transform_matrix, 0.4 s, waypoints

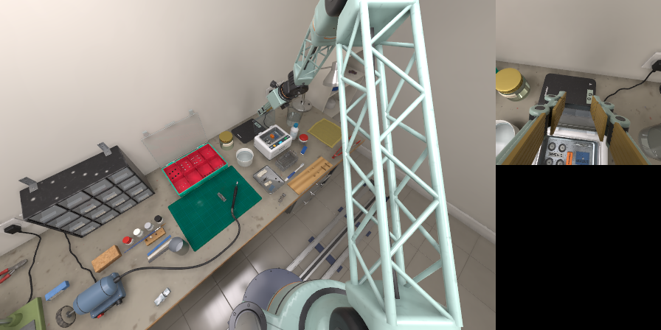R 936 449 1015, 30 49 -82, 85 -52 0, 49. Base. Camera 48 234 1758, 53 19 -83, 34 -94 0
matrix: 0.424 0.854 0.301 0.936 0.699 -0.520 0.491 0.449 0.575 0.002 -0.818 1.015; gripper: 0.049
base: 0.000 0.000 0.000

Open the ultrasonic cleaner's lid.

matrix: 0.424 0.855 0.299 0.936 0.701 -0.519 0.489 0.450 0.573 0.002 -0.819 1.017; gripper: 0.044
